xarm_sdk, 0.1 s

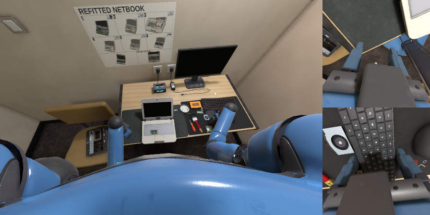R 408 -485 765, 0 0 -100, 5 -100 0, 90. L 325 212 847, -2 -2 -100, -60 -80 3, 58. Base. Head -5 60. Camera 96 -5 1614, 49 -4 -87, -8 -100 0
right.set_servo_cartesian([407.9, -484.8, 765.1, -179.9, 0.1, 3.0])
right.set_gripper_position(810)
left.set_servo_cartesian([324.6, 211.7, 846.9, 178.2, 0.4, -36.6])
left.set_gripper_position(524)
base.move(0.0, 0.0, 0.0)
head.move(-4.6, 60.2)

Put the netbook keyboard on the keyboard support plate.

right.set_servo_cartesian([408.1, -484.9, 764.5, -179.8, 0.2, 3.0])
right.set_gripper_position(811)
left.set_servo_cartesian([311.8, 252.7, 852.6, 179.5, -0.1, -24.1])
base.move(0.0, 0.1, 0.0)
